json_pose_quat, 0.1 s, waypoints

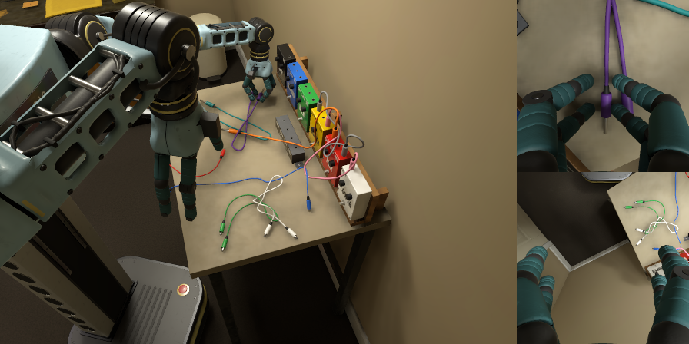R 411 -30 445, 0 0 -100, 0 100 0, 112, tips 19 -66 131, 19 66 131, -19 66 131, -19 -66 131. L 339 638 30, -1 -18 -98, -100 9 -1, 18, tips 18 17 131, 19 -17 131, -19 -17 131, -19 17 131. Base. Camera 604 -349 888, -17 60 -78, 97 23 -4
{"right": {"position": [0.411, -0.030, 0.445], "rotation": [0.001, 0.000, -1.000, 0.001], "gripper": 0.112, "thumb": [0.019, -0.066, 0.131], "index": [0.019, 0.066, 0.131], "middle": [-0.019, 0.066, 0.131], "ring": [-0.019, -0.066, 0.131]}, "left": {"position": [0.339, 0.638, 0.030], "rotation": [0.065, 0.671, -0.736, 0.066], "gripper": 0.018, "thumb": [0.018, 0.017, 0.131], "index": [0.019, -0.017, 0.131], "middle": [-0.019, -0.017, 0.131], "ring": [-0.019, 0.017, 0.131]}, "base": [0.000, 0.000, 0.000]}

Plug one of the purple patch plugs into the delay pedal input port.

{"right": {"position": [0.410, -0.031, 0.445], "rotation": [0.000, 0.000, -1.000, 0.000]}, "left": {"position": [0.348, 0.637, 0.021], "rotation": [0.073, 0.670, -0.736, 0.070], "middle": [-0.019, -0.016, 0.131], "ring": [-0.019, 0.016, 0.131]}}
